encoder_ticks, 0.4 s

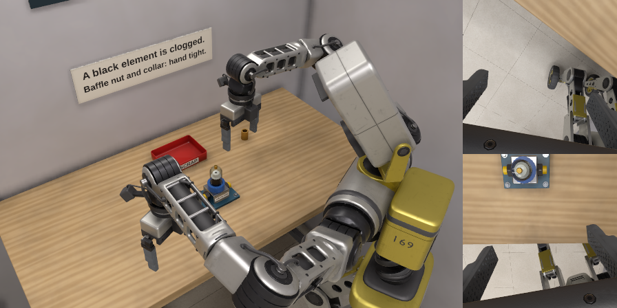R joints 124 10 -96 80 -58 96 -101, 413 8 276, 0 0 -100, -17 -99 0, 100. L joints -5 118 21 104 121 -96 22, 353 391 256, 0 0 -100, 0 -100 0, 110. Torso joints 367. Base. Camera -87 854 1047, 40 -65 -65, -85 -53 1
3454,2161,958,2954,1393,3142,903,100,1987,3391,2282,3229,3421,957,2298,110,367,0,0,2048

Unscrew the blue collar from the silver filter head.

3405,2079,838,2850,1393,3042,1299,83,1987,3391,2282,3230,3421,957,2298,110,367,0,0,2048
